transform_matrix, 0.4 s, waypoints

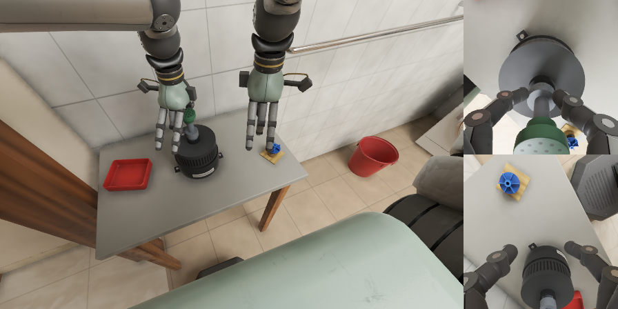R 446 -218 228, 0 -1 -100, -90 44 0, 54, tips 0 -36 145, 23 103 129, 0 35 146, -23 103 129. L 539 -25 186, -1 0 -100, 81 -59 -1, 26, tips 0 23 145, 23 -103 129, 0 -21 146, -23 -103 129. Base. Camera 126 -25 557, 57 -20 -79, -33 -94 0
right matrix: -0.441 -0.897 -0.001 0.446 -0.897 0.441 -0.008 -0.218 0.008 -0.003 -1.000 0.228; gripper: 0.054; thumb: 0.000 -0.036 0.145; index: 0.023 0.103 0.129; middle: 0.000 0.035 0.146; ring: -0.023 0.103 0.129
left matrix: 0.590 0.808 -0.010 0.539 0.808 -0.590 -0.001 -0.025 -0.007 -0.008 -1.000 0.186; gripper: 0.026; thumb: 0.000 0.023 0.145; index: 0.023 -0.103 0.129; middle: 0.000 -0.021 0.146; ring: -0.023 -0.103 0.129
base: 0.000 0.000 0.000

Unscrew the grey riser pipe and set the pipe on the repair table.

right matrix: -0.441 -0.897 -0.001 0.446 -0.897 0.441 -0.008 -0.219 0.008 -0.003 -1.000 0.228; thumb: 0.000 -0.037 0.145; index: 0.023 0.104 0.129; middle: 0.000 0.035 0.147; ring: -0.023 0.104 0.129
left matrix: 0.589 0.808 -0.009 0.540 0.808 -0.589 -0.001 -0.026 -0.006 -0.007 -1.000 0.186; gripper: 0.025; thumb: 0.000 0.022 0.145; index: 0.023 -0.102 0.130; middle: 0.000 -0.021 0.147
base: 0.000 0.000 -0.001
